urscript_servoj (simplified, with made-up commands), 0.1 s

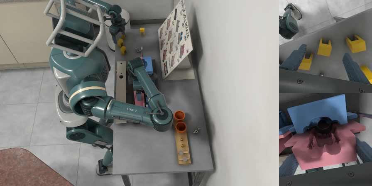R joints 90 34 -88 134 -89 91 -69, 284 -86 154, 0 0 -100, -18 -98 0, 104. L joints 81 99 -97 133 -100 77 -12, 271 386 80, 0 0 -100, 73 68 0, 79. Torso joints 360. Base. Camera 149 -899 1378, 9 54 -84, 97 -24 -5
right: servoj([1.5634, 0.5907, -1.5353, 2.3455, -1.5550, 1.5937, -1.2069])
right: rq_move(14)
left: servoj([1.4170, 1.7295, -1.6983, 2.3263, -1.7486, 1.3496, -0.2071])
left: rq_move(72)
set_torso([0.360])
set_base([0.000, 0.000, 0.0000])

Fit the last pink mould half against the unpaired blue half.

right: servoj([1.5293, 0.5995, -1.5673, 2.3285, -1.6111, 1.5763, -1.2318])
right: rq_move(37)
left: servoj([1.4119, 1.7295, -1.7028, 2.3282, -1.7554, 1.3426, -0.2039])
left: rq_move(160)
